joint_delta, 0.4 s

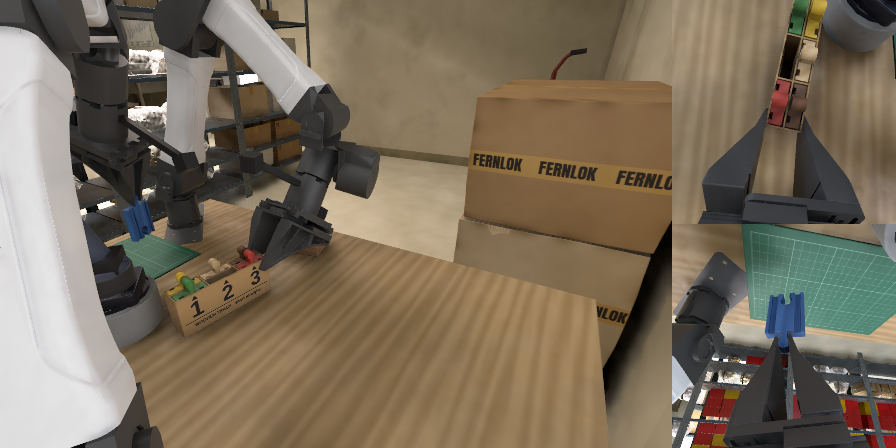R joints 94 25 74 59 75 -54, 18 147 122, -29 33 -90, -51 -85 -15, 10. L joints 40 20 114 57 52 67, 182 18 49, -51 -37 -78, -53 85 -5, 32. Camera 163 -422 309, 27 86 -44, 95 -31 -2

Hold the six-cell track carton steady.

R455336629521532583495 L500500500500500500497
